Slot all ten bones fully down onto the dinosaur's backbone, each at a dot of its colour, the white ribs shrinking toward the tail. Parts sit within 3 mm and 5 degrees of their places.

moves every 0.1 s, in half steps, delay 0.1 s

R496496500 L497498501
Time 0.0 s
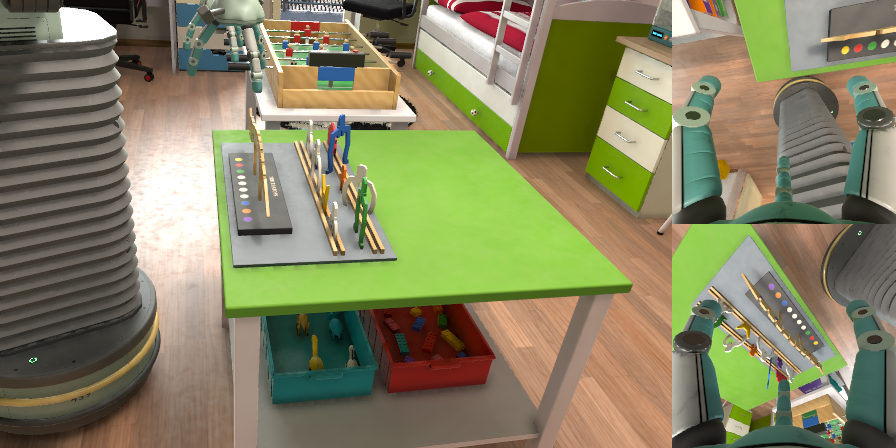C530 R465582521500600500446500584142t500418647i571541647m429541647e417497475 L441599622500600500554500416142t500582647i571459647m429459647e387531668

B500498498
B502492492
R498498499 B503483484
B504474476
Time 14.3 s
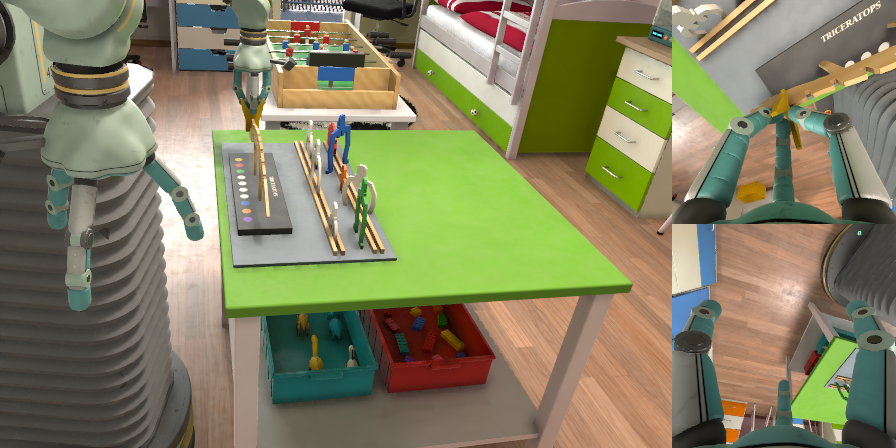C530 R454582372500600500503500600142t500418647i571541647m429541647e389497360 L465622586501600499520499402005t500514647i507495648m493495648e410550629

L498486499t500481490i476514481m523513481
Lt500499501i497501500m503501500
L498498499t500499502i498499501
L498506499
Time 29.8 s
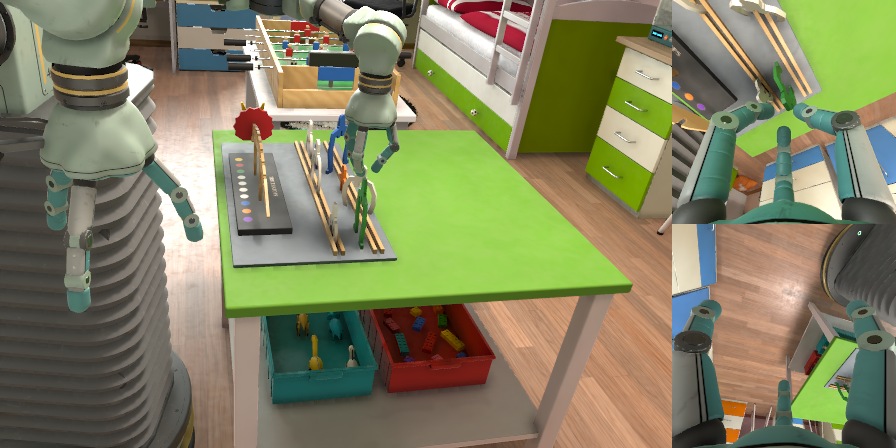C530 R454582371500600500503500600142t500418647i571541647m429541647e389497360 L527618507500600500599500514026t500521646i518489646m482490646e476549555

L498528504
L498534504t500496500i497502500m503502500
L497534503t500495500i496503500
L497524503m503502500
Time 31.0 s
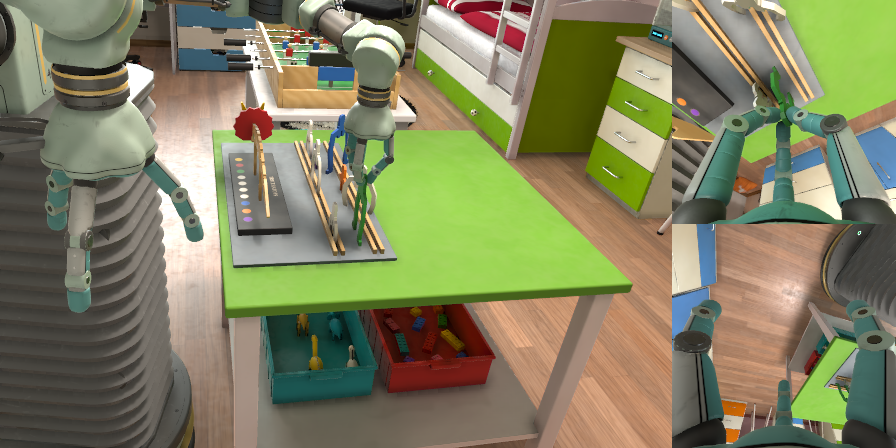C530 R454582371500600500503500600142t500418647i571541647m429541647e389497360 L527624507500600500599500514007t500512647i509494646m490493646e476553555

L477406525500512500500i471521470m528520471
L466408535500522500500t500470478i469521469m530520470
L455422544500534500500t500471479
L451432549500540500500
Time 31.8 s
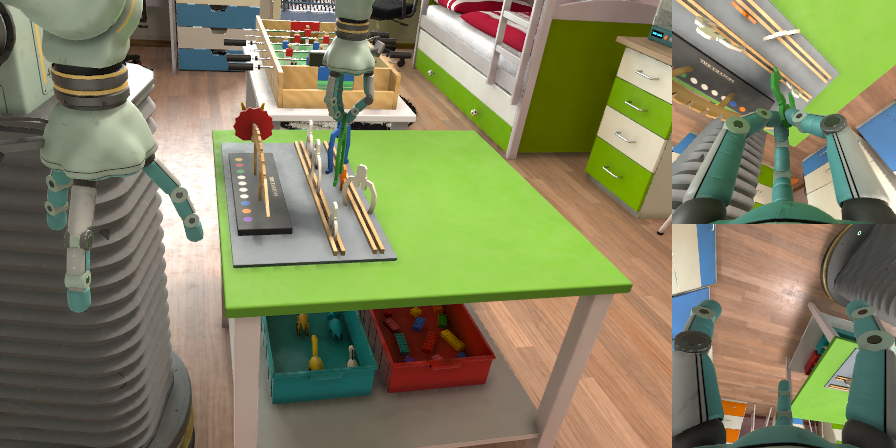C530 R454582371500600500503500600142t500418647i571541647m429541647e389497360 L514598521500600500598500478001t500509645i505494644m495493643e469535573

L442462560500544500500
L441466562500544500500
L440468561499546502500
L439470563499546502500
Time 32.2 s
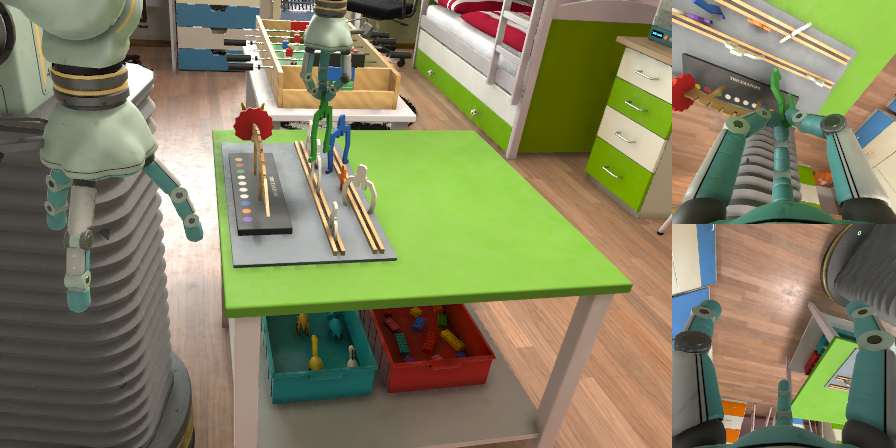C530 R454582371500600500503500600142t500418647i571541647m429541647e389497360 L504592532501600500588499452001t500509645i505494644m495493643e462529586

L439474563500546500500
L438476565500544500500
L438478565502544501500
L438478565502544501500
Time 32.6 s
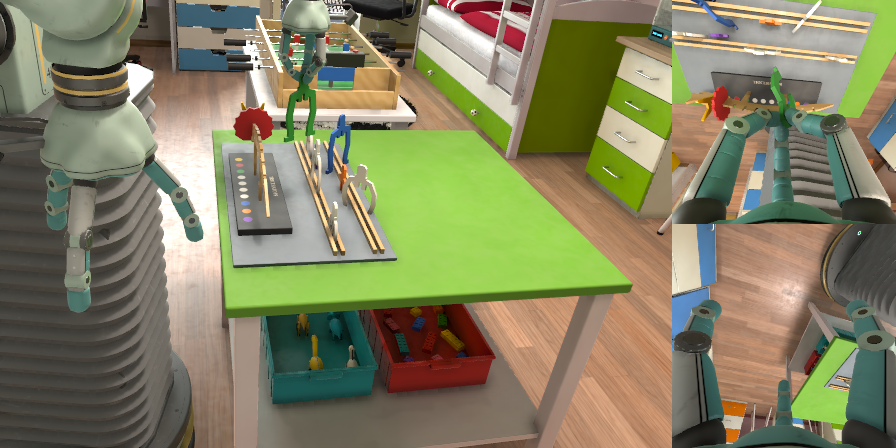C530 R454582371500600500503500600142t500418647i571541647m429541647e389497360 L493587543501600500571499429001t500509645i505494644m495493643e452526598

L437482563500546500500
L437484563499546502500
L436486564499546502500
L438488565502544501500
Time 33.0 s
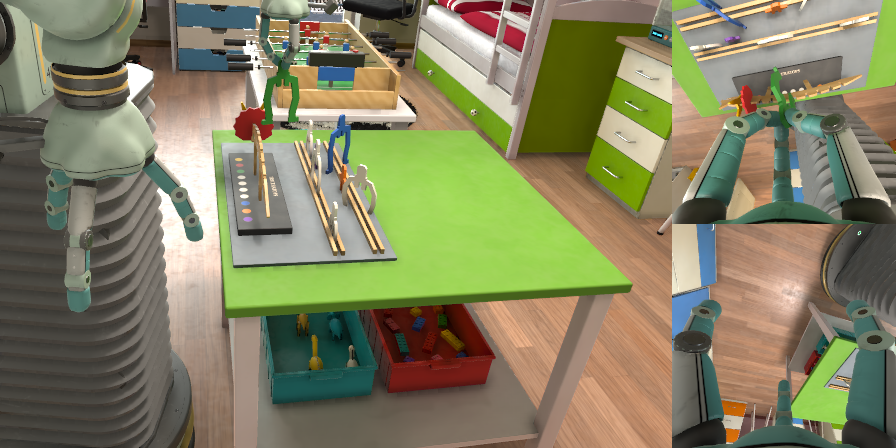C530 R454582371500600500503500600142t500418647i571541647m429541647e389497360 L482584554500600500548499412001t500509645i505494644m495493643e441526609

L438490565500544500500
L440492561500540500500
L449494550500528500500
L463496537
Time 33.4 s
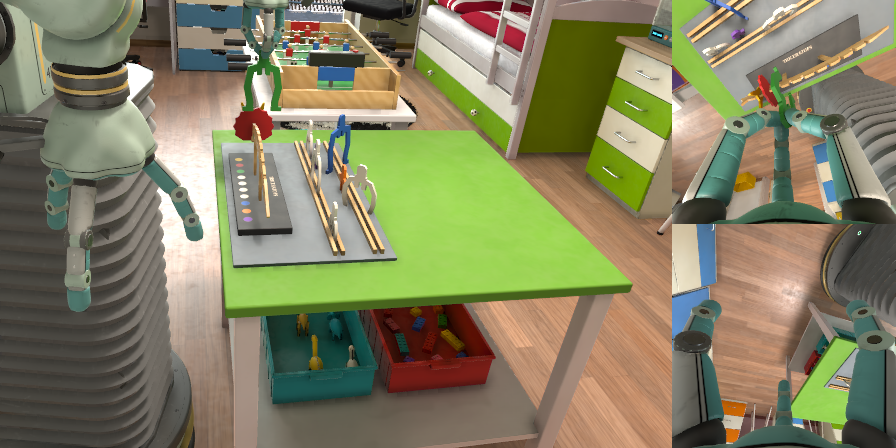C530 R454582371500600500503500600142t500418647i571541647m429541647e389497360 L473583564501600499526499403001t500509645i505494644m495493643e428528619

L479496519501506503500
hold
hold
hold
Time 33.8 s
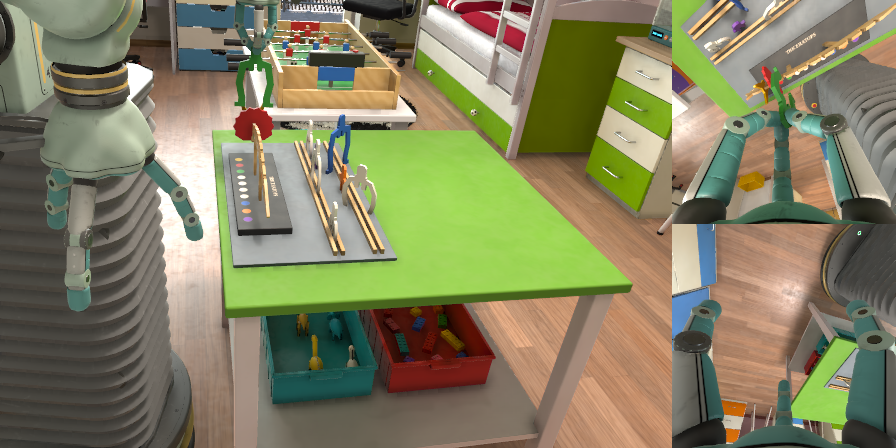C530 R454582372500600500503500600142t500418647i571541647m429541647e389497360 L468583569500600500519500402001t500509645i505494644m495493643e422529622

L497498501
L497500501
L497512501501498498500
L498530499500498496500
L498562499500498496500
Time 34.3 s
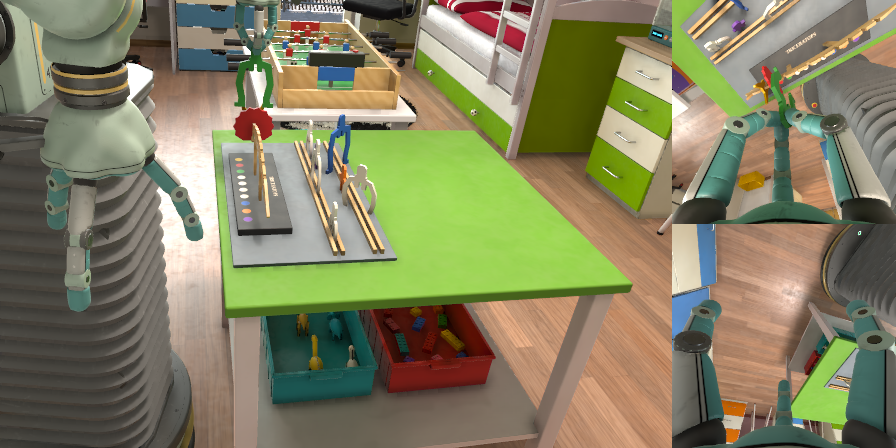C530 R454582371500600500503500600142t500418647i571541647m429541647e389497360 L468583569500600500520500402001t500509645i505494644m495493643e422530622

L498590499500498496500e503536508
L497612501500498496500e507542505
L497620501e513544501
L497606501
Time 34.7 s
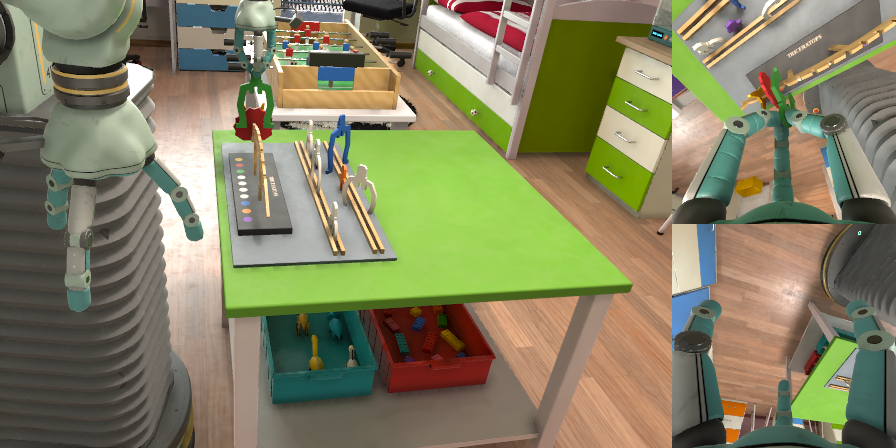C530 R454582371500600500503500600142t500418647i571541647m429541647e389497360 L468598569502600500521500402001t500509645i505494644m495493643e423535623

L497586501
L498562499
L498548499
L498540499
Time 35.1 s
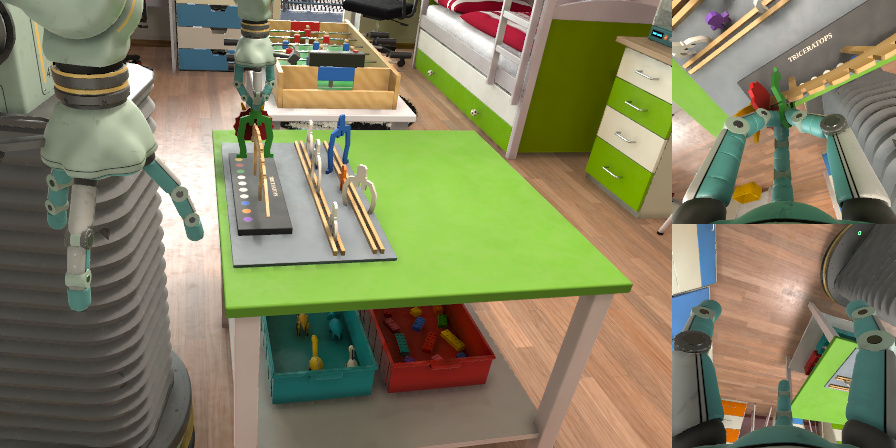C530 R454582372500600500503500600142t500418647i571541647m429541647e389497360 L468615569503600500521499402001t500509645i505494644m495493643e424542624

L497542501
L497540501
L497534501i470521469
L497522501
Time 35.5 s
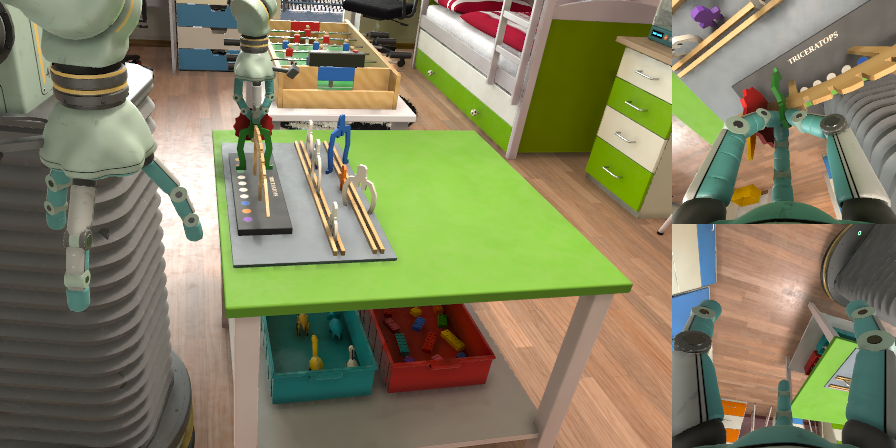C530 R454582371500600500503500600142t500418647i571541647m429541647e389497360 L468622569503600500521499402001t500509645i505494644m495493643e426545623

Lm529521470
hold
hold
L496506505t500485491i483513487m517512487
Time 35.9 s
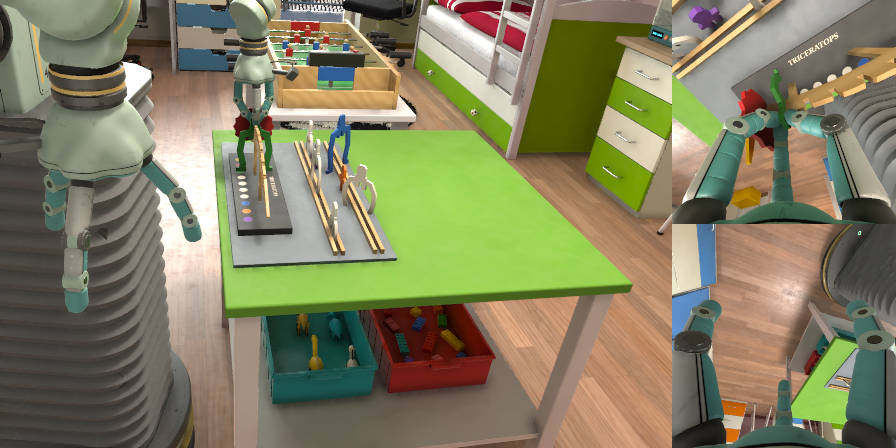C530 R454582371500600500503500600142t500418647i571541647m429541647e390497360 L468623569504600500521499402001t500508644i505493644m495493643e426545623

L495498507t500500501i499500500m501500500
L497496507t500502500i501499500m499499500
Lt500502500i502499500m498499500
L496496505t500503499i502499499m498499499
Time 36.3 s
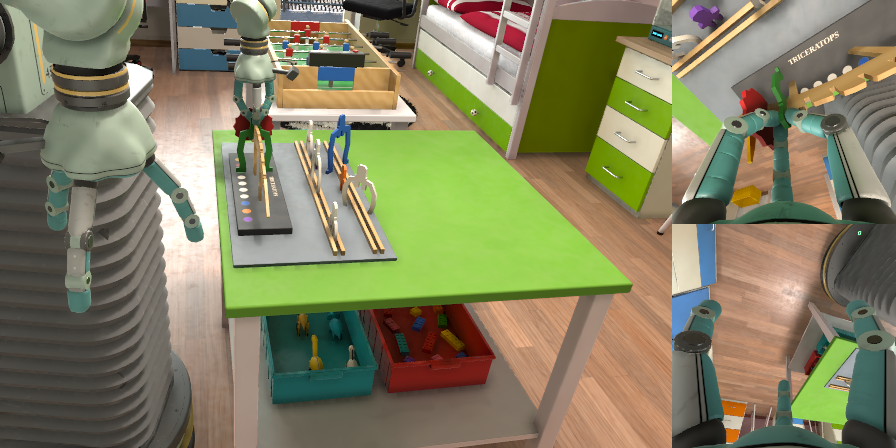C530 R454582371500600500503500600142t500418647i571541647m429541647e390497360 L468623569503600500521499402005t500510645i506492645m494491644e425545623

L497492503
L497482503
L499468502500498500500t500504500i505498501m496498501
L503452499500490500500t500506501i507498502m493499502
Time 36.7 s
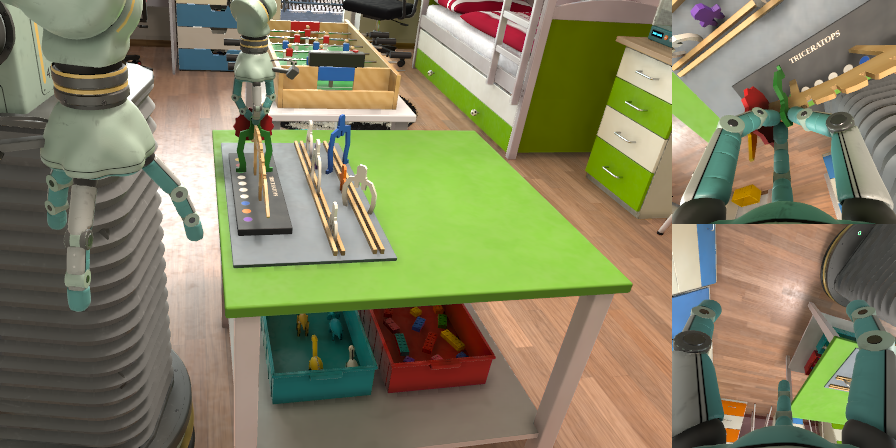C530 R454582371500600500503500600142t500418647i571541647m429541647e389497360 L468622570503600500521499402010t500514645i508491644m492491643e425545624

L508444497500478500500t500507501i508499502m492499502
L516450494500466500500t500504501m494500502
L523460492500458500500i504500501m496500502
L531472489500454500500t500500501e528482484
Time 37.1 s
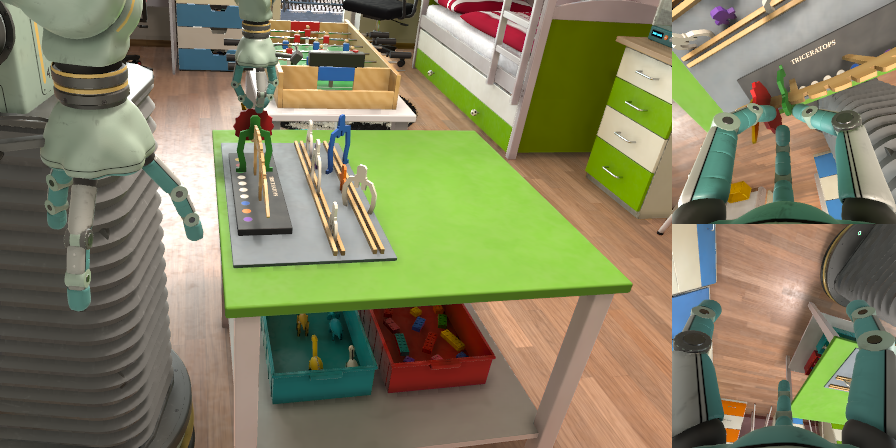C530 R454582372500600500503500600142t500418647i571541647m429541647e389497360 L470613569503600500532499405023t500521646i516490646m485490645e425542624

L535480489499454502500e535482478
L538486488500454500500m499500500
L538490488500454500500
L540494488498454499500
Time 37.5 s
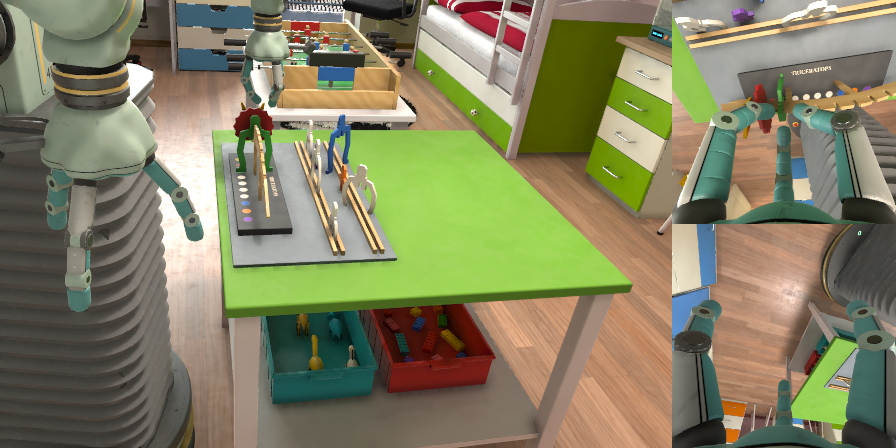C530 R454582371500600500503500600142t500418647i571541647m429541647e389497360 L475610567502600501554499416025t500521647i518490646m482490647e430539620

L540498488498454499500
L540500488498452499500
L538502488500452500500
L540504487500454500500
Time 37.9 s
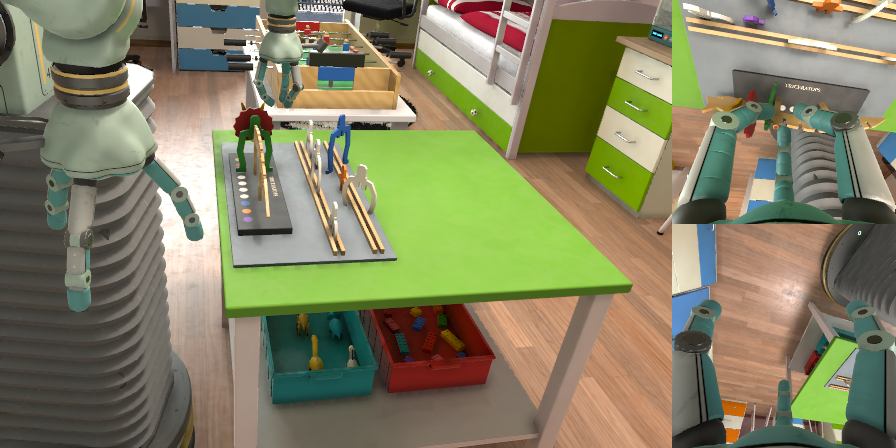C530 R454582371500600500503500600142t500418647i571541647m429541647e389497361 L483609565502600501579499438025t500521647i518490646m482490647e436539617

L538506488500454500500
L538508488500454500500
L538510488500452500500
L538512488500454500500
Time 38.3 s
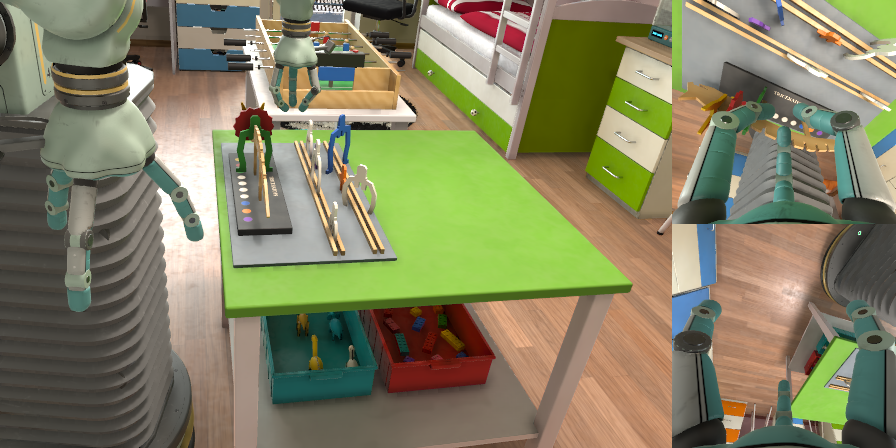C530 R454582371500600500503500600142t500418647i571541647m429541647e389497360 L491610563501600501593499464025t500521647i518490646m482490647e442540613

L537512489498454499500
L537514489498454499500
L535518489497454501500
L532524490499454502500
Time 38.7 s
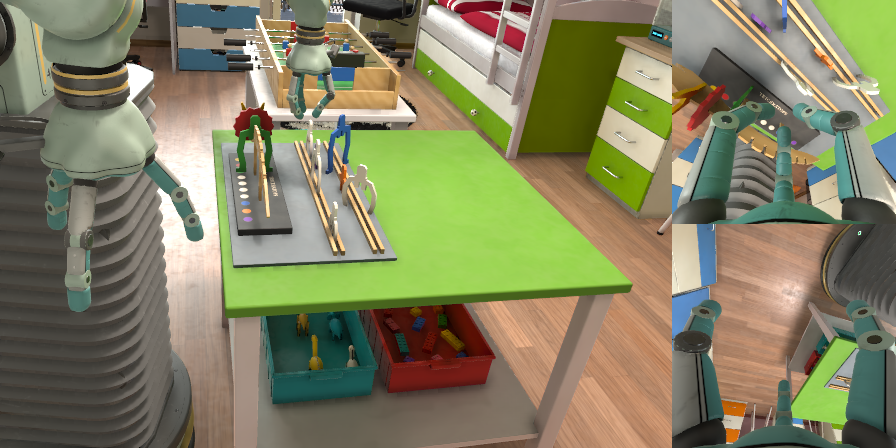C530 R454582371500600500503500600142t500418647i571541647m429541647e389497360 L498613560501600501600499492025t500521647i518490646m482490647e447543608

L530528491500458500500
L519532495500470500500
L510532498
L500522500
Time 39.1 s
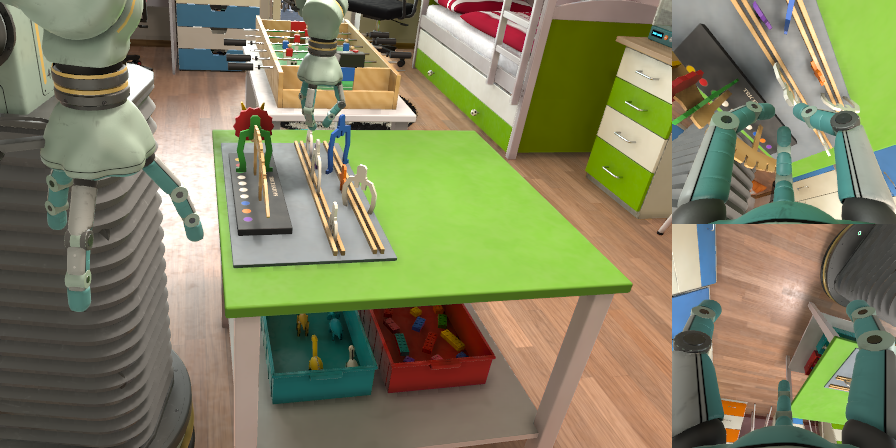C530 R454582371500600500503500600142t500418647i571541647m429541647e389497361 L503617559500600501599500516025t500521647i518490646m482490647e451546604

hold
hold
hold
L499506502
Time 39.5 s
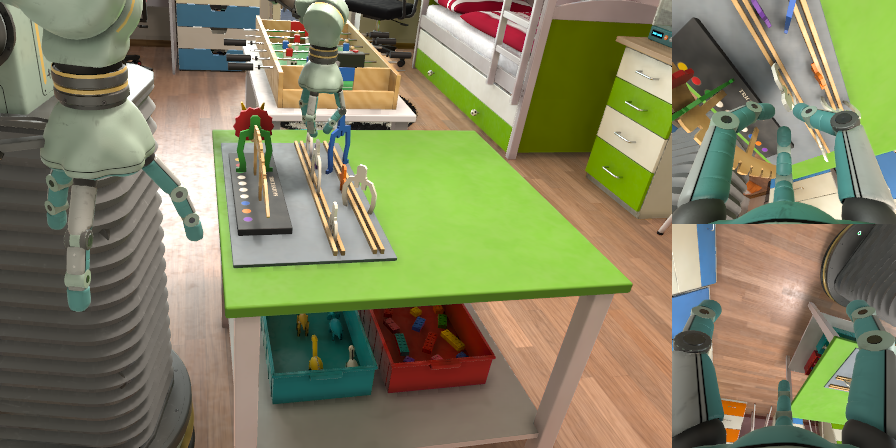C530 R454582371500600500503500600142t500418647i571541647m429541647e389497360 L504621558500600500598500520025t500521647i518490646m482490647e452548604

L500516500
L500530500501500498500
L498536499t500496500i497502500m504502500
L497534501t500495500
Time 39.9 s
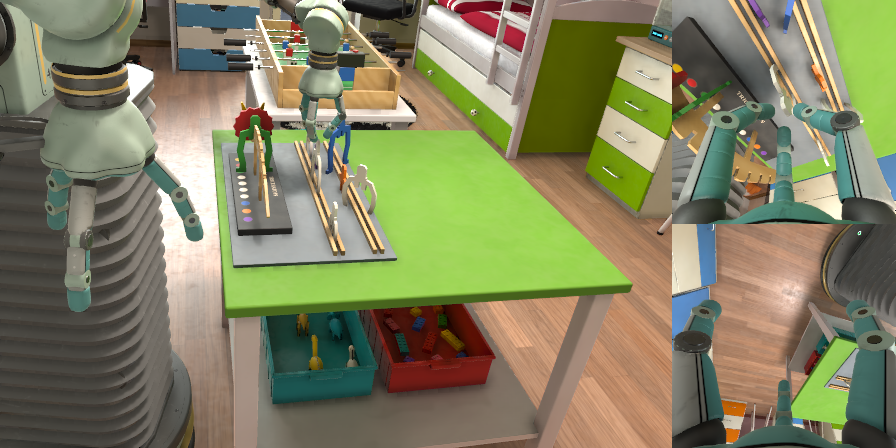C530 R454582371500600500503500600142t500418647i571541647m429541647e389497360 L504625558500600501598500519025t500521647i518490646m482490647e452550604

L497526501t500495500i496502500m504502500
Lt500495500i496502500m505503500
L498504499t500495500i496502500
Lt500495500i496502500m505503500
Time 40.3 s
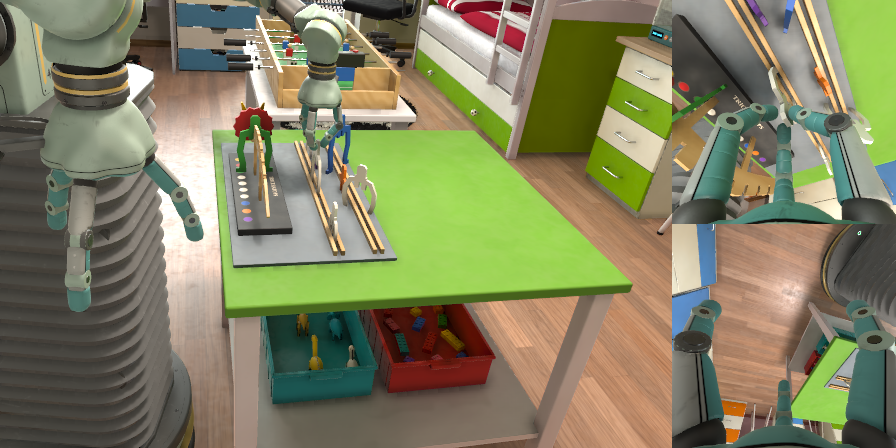C530 R454582371500600500503500600142t500418647i571541647m429541647e389497360 L504630558500600501598500520014t500514647i513492646m487492647e453553604

L498496499i496502500m503502500
L497484501t500494497i494504497m507505496
L497470501t500482489i480513485m522513484e501478498
L496450500498508499500t500472480i469519472m533520470
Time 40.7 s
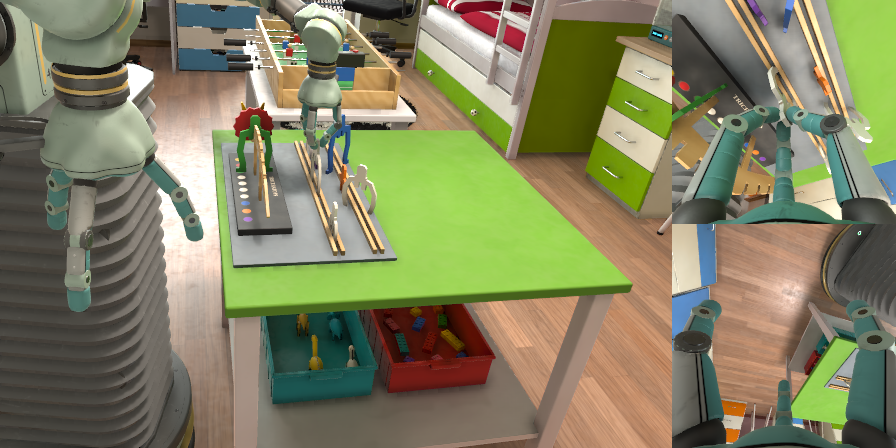C530 R454582371500600500503500600142t500418647i571541647m429541647e389497360 L504629558500600501598500519009t500512647i510493647m490493647e453553604

L493436501500518500500t500469476i470521469m531521468
L488434502500532500500i470520469m529522470
L486438503500540500500t500471479i470520470m530521469
L481446503499544502500m530521468
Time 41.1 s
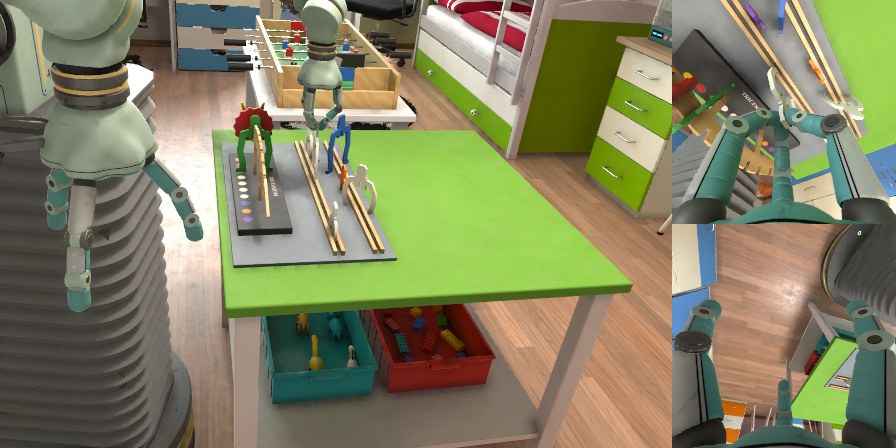C530 R454582371500600500503500600142t500418647i571541647m429541647e389497360 L503618558501600500600499506001t500509645i506494643m495494644e451546605

L479448504500546500500
L475448503500546500500
L473450502500546500500
L472450504499546502500
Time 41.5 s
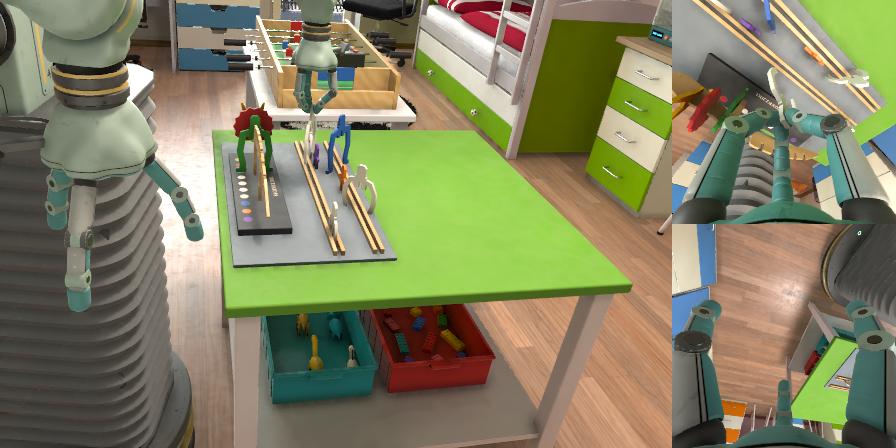C530 R454582371500600500503500600142t500418647i571541647m429541647e389497360 L499609559501600500598499478001t500509645i506494643m496494644e448540607

L471452503500546500500
L471452503500546500500
L466454503500546500500
L465456505500546500500
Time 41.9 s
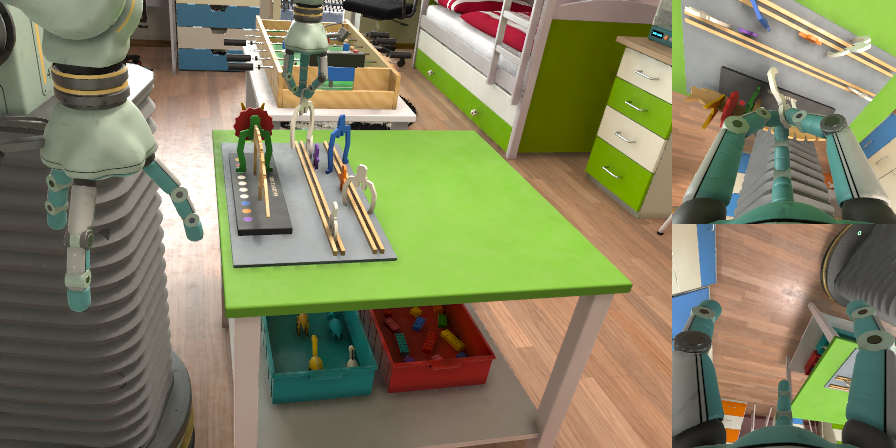C530 R454582371500600500503500600142t500418647i571541647m429541647e389497360 L494601559501600500587499451001t500509645i506494643m496494644e445535609

L464456504500548500500
L464458504500546500500
L462458503499546502500
L457462504499546502500
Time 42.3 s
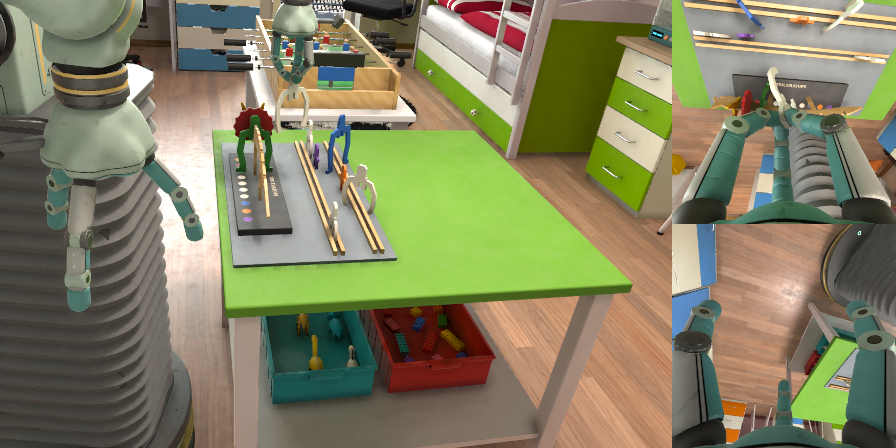C530 R454582371500600500503500600142t500418647i571541647m429541647e389497360 L488593560501600500570499428001t500509645i506494643m496494644e440531611

L457464504500546500500
L455468505500546500500
L452470506500546500500
L448478506500546500500
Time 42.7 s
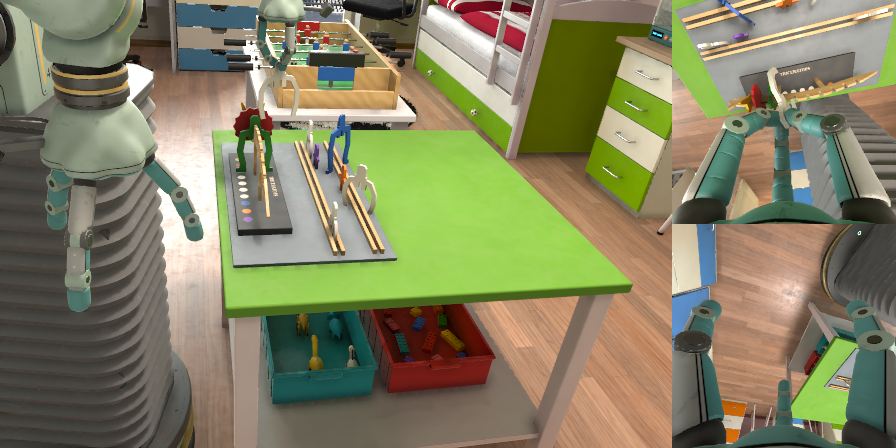C530 R454582371500600500503500600142t500418647i571541647m429541647e389497360 L481587560501600500546499411001t500509645i506494643m496494644e435528614

L448486506500544500500
L453496504500536500500
L460504503499524502500
L475504503
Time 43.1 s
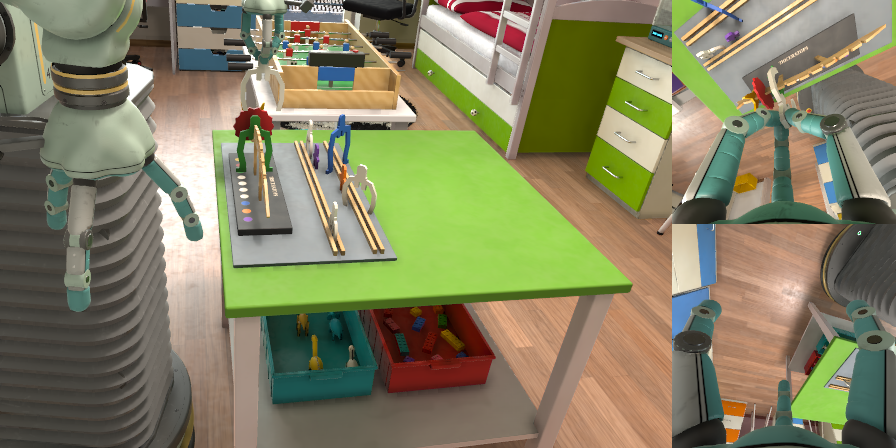C530 R454582371500600500503500600142t500418647i571541647m429541647e389497360 L472585561501600499522499403001t500509645i506494643m496494644e430528618

hold
hold
hold
L497510501
L496526500501498498500
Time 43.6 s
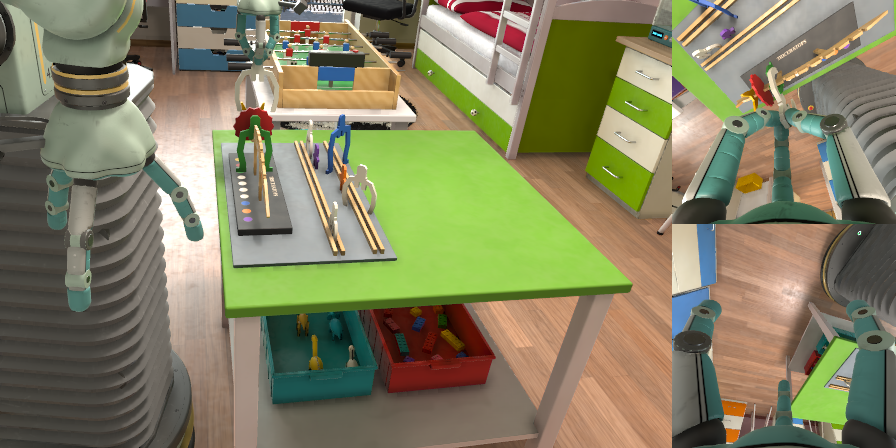C530 R454582371500600500503500600142t500418647i571541647m429541647e389497360 L470586561500600499519499402001t500509645i506494643m496494644e428528619

L496556500e508520501
L496582500501496498500e513532501
L497602501e514540502
L497606501
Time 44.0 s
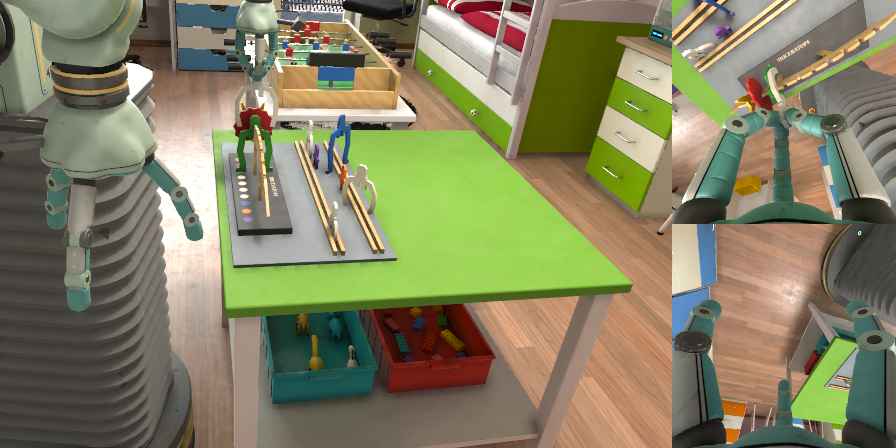C530 R454582371500600500503500600142t500418647i571541647m429541647e389497360 L470597561501600500521500402001t500509645i506494643m496494644e429532619

L497590501
L497570501
L498550499
L498542499
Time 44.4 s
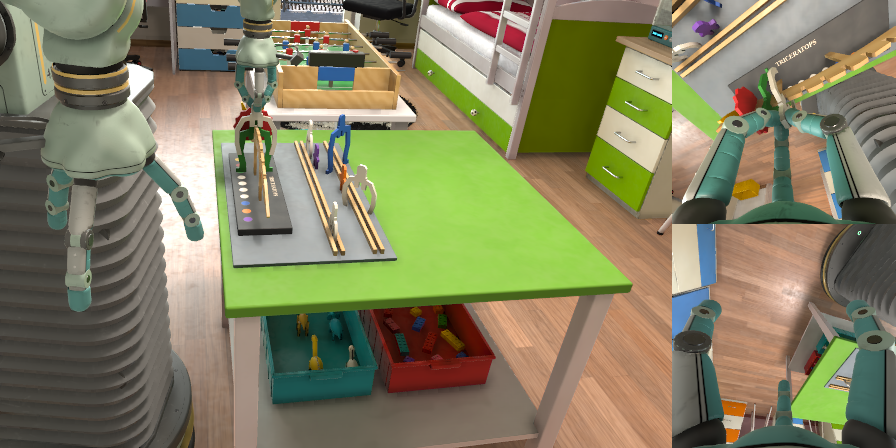C530 R454582371500600500503500600142t500418647i571541647m429541647e389498361 L470612561501600500521500402001t500509645i506494643m496494644e431539619

L498538499
L497542501
L497540503m530521469
L497534503
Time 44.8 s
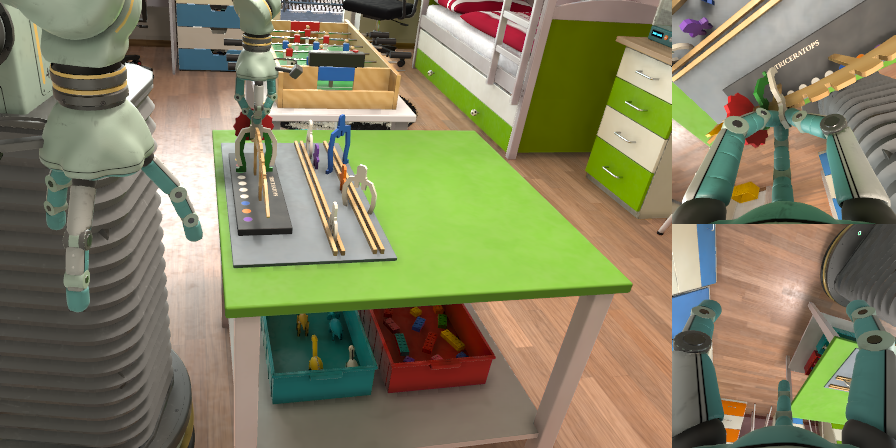C530 R454582371500600500503500600142t500418647i571541647m429541647e389497360 L470620561501600500521500402001t500509645i505494643m496493644e433542619

L497524501
hold
L497518503
hold
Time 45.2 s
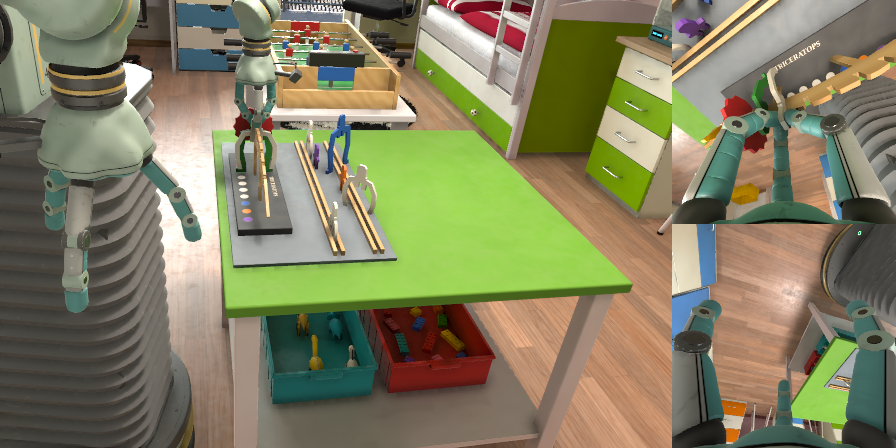C530 R454582371500600500503500600142t500418647i571541647m429541647e389497361 L470621561502600500521499402001t500508644i505493643m496493644e433544619

hold
L496508505t500478486i476517479m524518478
L495498507t500492496i491506494m509507494
L497496507t500501500i501500500m499500500
L497498507t500502500i501499500m499499500
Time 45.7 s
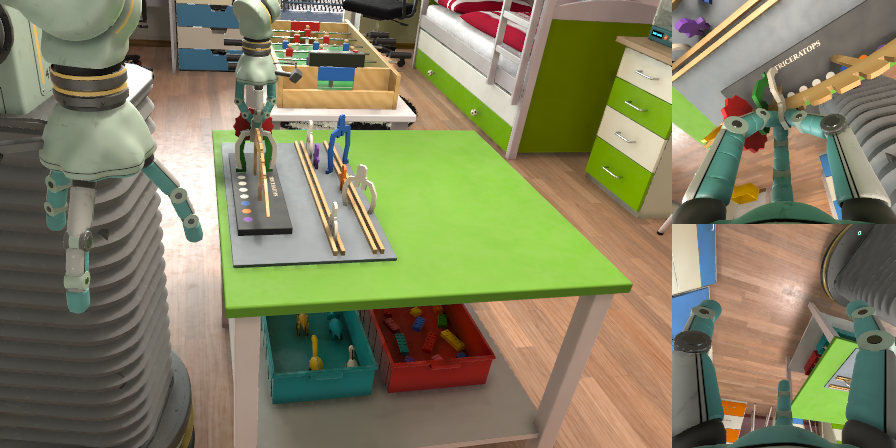C530 R454582371500600500503500600142t500418647i571541647m429541647e389498361 L470621561501600500521499402002t500509645i506493644m495493644e433544619

L496498505t500502499i502498500m498498500
L496494505t500503499i503498499m497498499
L497482503t500505500i505498501m493498501
L499470502t500506501i506499502m492499502
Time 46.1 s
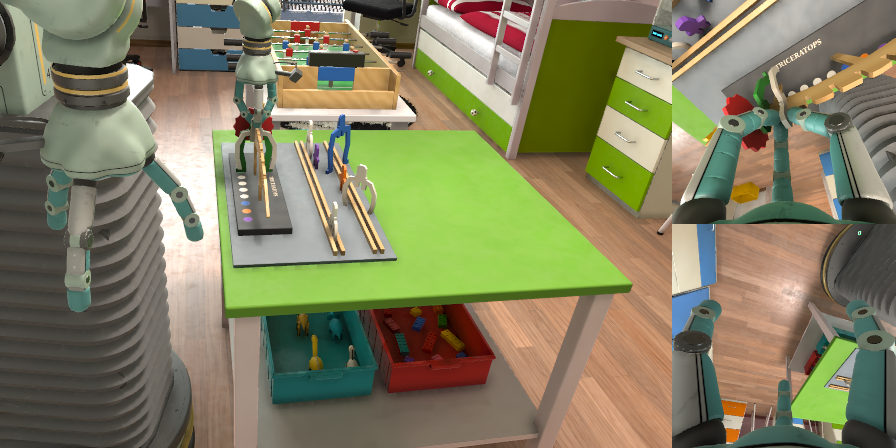C530 R454582371500600500503500600142t500418647i571541647m429541647e389497360 L470621562501600500521499402009t500514645i508491644m493491644e432544619

L506458496t500505501i506500502
L518454492500504500500t500504501i506499502m494499501
L547458481500516500500m496499501
L578466470500526500500
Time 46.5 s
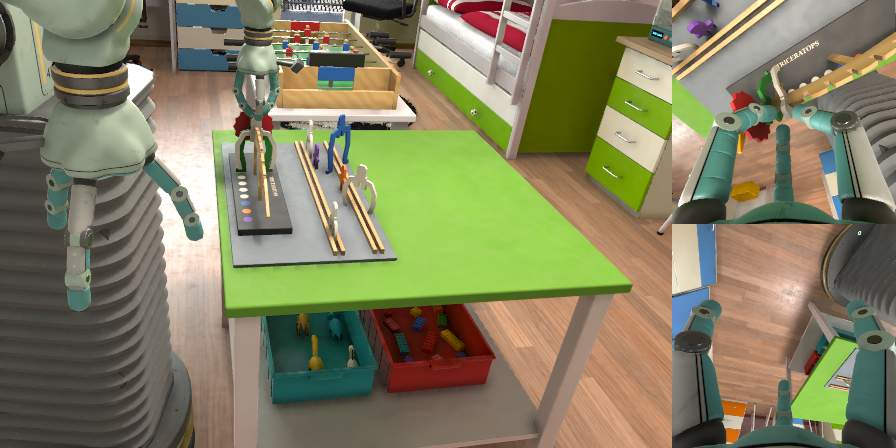C530 R454582372500600500503500600142t500418647i571541647m429541647e389497361 L471615561501600500521499402021t500520646i515490646m485490646e432541619

L604478459500536500500e579466435
L617486454501540498500e586474423
L621494453501544498500i501500500
L620502452501544498500
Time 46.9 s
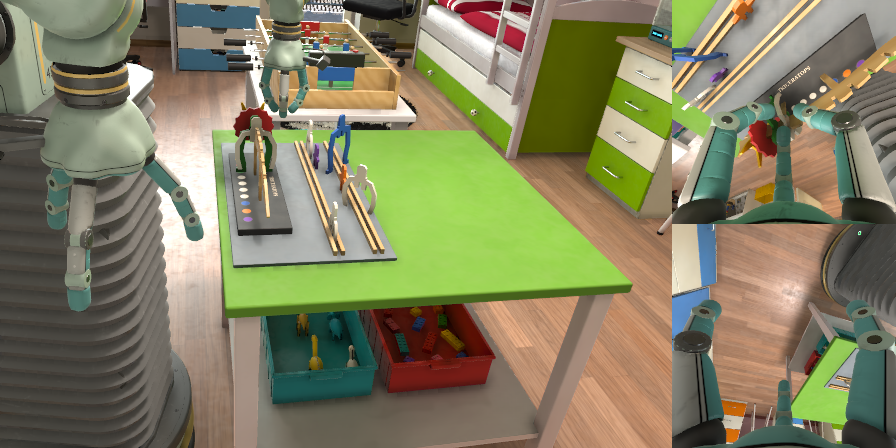C530 R454582371500600500503500600142t500418647i571541647m429541647e389497361 L487610555500600500502500400025t500521646i517489646m482489647e444536609

L620508452500544500500
L620514452500544500500
L617522454501542498500
L611532458501542498500
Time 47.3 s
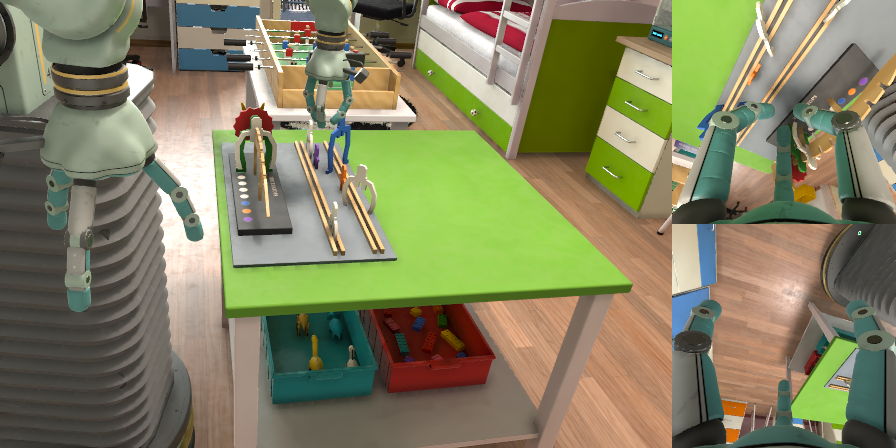C530 R454582371500600500503500600142t500418647i571541647m429541647e389497360 L510612546500600500474500403026t500521646i518489646m482489647e459536593

L593546465501536498500
L569554475501528498500
L538550488499516497500
L515540495
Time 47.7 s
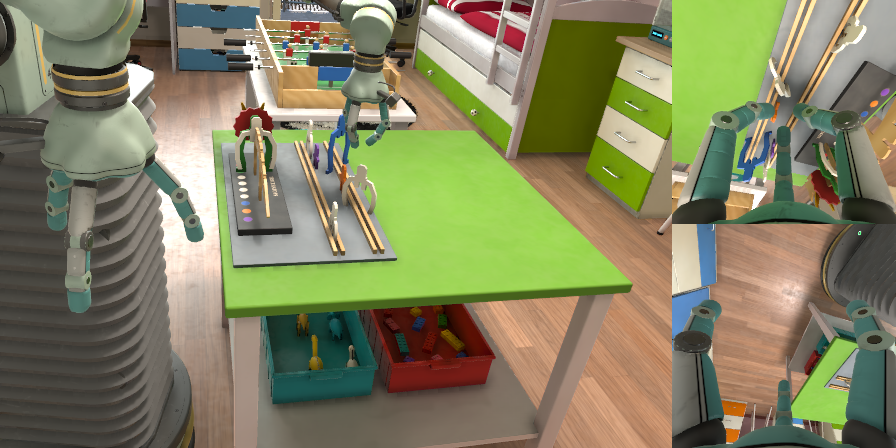C530 R454582371500600500503500600142t500418647i571541647m429541647e389497360 L526618540500600500455500411026t500521646i518489646m482489647e469542576

L502522501
hold
hold
hold
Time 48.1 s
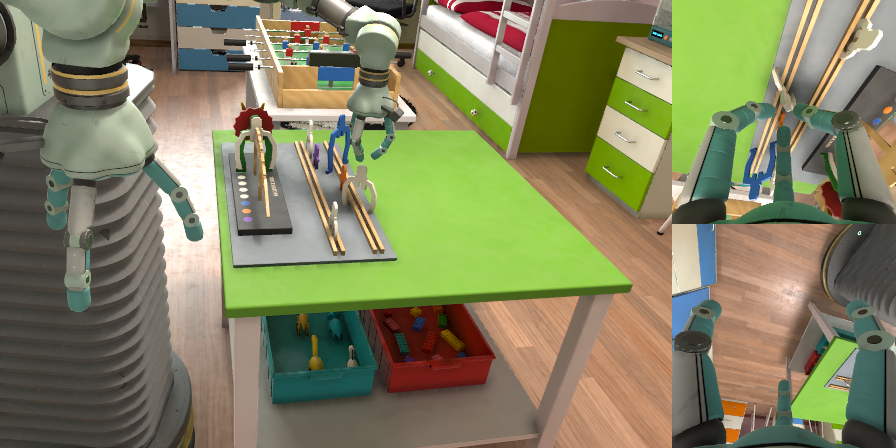C530 R454582371500600500503500600142t500418647i571541647m429541647e389497360 L530625538500600500451500413026t500521646i518489646m482489647e471546574

L497508503
L498516504
L498530504
L499536502502500501500t500496500i497502500m503502500
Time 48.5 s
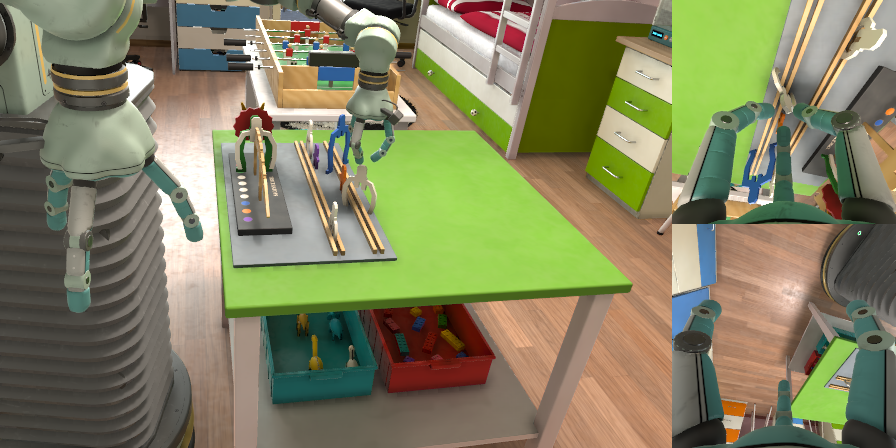C530 R454582371500600500503500600142t500418647i571541647m429541647e389497360 L530627539501600500451500413026t500521646i518489646m482489647e471547574

L497534501i496502500m504503500
L497526501t500496500i496502500m504503500
L497514503t500496500i496502500m505503500
Lt500496500i496503500m505503500
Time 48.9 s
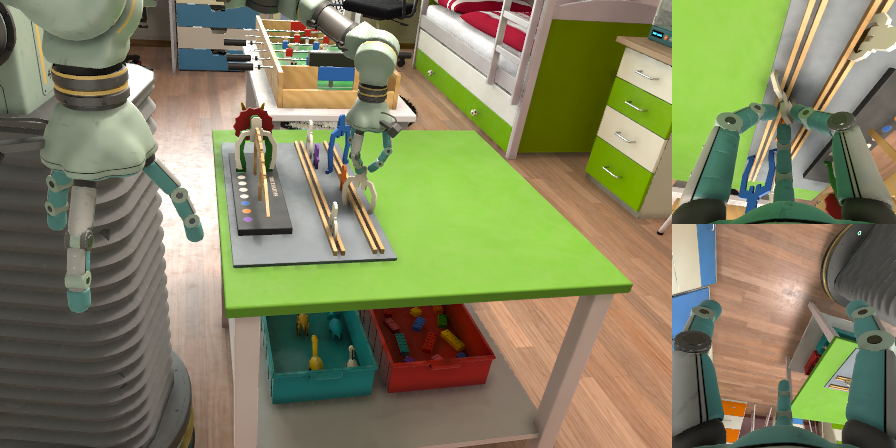C530 R454582371500600500503500600142t500418647i571541647m429541647e389497360 L530633539500600501451501413017t500517646i515491647m486492647e471551572

Lt500496500i496503500m505503500
L497496501t500496500i496503500m505503500
L499486502t500501500i495503500m501501500
L497472501t500494497i492505495m509505495
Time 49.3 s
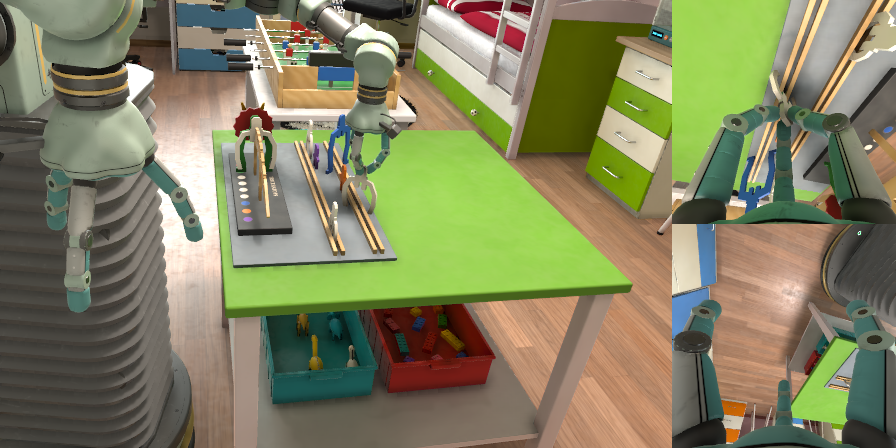C530 R454582371500600500503500600142t500418647i571541647m429541647e389497360 L530633539500600501451501413009t500513647i511494647m491494648e471552572

L492448503498498499500t500481489i478513483m523514482
L480428507498492499500t500470479i469518470m533520468
L458414513500482500500t500469477i470519469m532521467
L434410518500472500500t500470479i469519468m532520466
